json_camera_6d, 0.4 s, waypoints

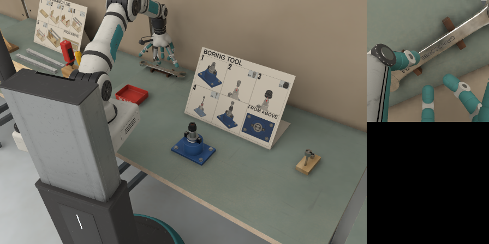R -104 -319 1881, 5 76 64, 53 -57 63, 44, tips 0 -30 147, 112 -37 129, 17 24 146, -17 24 147, -110 -36 132. Base. Camera 1864, -5 -76 -64
{"arm": {"position": [-0.104, -0.319, 1.881], "rotation": [-0.848, -0.308, 0.431, 0.527, -0.568, 0.632], "gripper": 0.044, "thumb": [0.000, -0.030, 0.147], "index": [0.112, -0.037, 0.129], "middle": [0.017, 0.024, 0.146], "ring": [-0.017, 0.024, 0.147], "little": [-0.110, -0.036, 0.132]}, "base": [0.000, 0.000, 0.000]}

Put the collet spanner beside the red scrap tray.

{"arm": {"position": [-0.103, -0.276, 1.915], "rotation": [-0.853, -0.305, 0.424, 0.520, -0.571, 0.635], "gripper": 0.044, "thumb": [0.000, -0.030, 0.147], "index": [0.112, -0.037, 0.129], "middle": [0.017, 0.024, 0.146], "ring": [-0.018, 0.025, 0.146], "little": [-0.114, -0.037, 0.128]}, "base": [0.000, 0.000, 0.000]}
